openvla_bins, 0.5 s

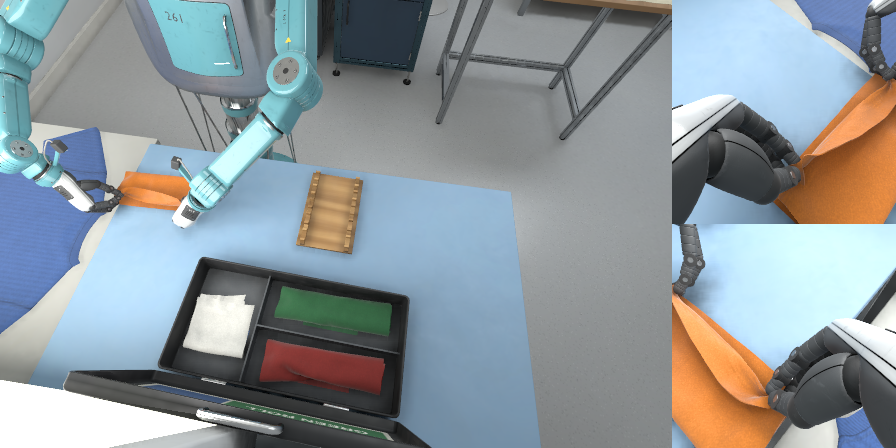R -594 -81 928, 43 -15 89, 20 98 6, 0, tips 15 44 121, 22 51 124, 4 54 124. L -394 -49 914, -31 -25 91, 52 -85 -6, 0, tips 15 -44 122, 22 -56 125, 4 -55 124. Base. Camera 1683, 3 -46 -89

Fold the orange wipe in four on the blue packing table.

125 118 125 128 128 128 30 126 109 134 129 142 132 127 136 130 128 128 128 128 128 128 0 128 128 128 128 128 128 128 128 128 128 128 128
